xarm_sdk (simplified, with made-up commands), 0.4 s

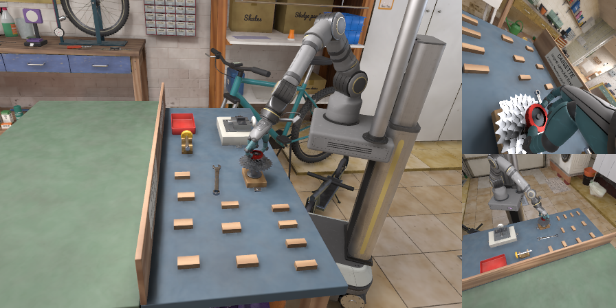R 326 450 893, 0 0 -100, 58 81 0, 22, tips 13 16 91, 14 64 91, 5 38 53. Base. Camera 181 1316 1377, 22 -85 -48, -96 -28 6
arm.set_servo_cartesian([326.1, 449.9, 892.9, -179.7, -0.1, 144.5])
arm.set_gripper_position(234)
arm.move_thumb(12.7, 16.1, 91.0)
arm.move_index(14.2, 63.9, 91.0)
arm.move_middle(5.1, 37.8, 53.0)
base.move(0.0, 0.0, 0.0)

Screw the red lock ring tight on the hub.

arm.set_servo_cartesian([327.0, 450.7, 894.2, -180.2, -0.2, 110.2])
arm.set_gripper_position(72)
arm.move_thumb(16.5, 41.0, 80.0)
arm.move_index(18.3, 40.6, 79.2)
arm.move_middle(5.1, 37.9, 52.9)
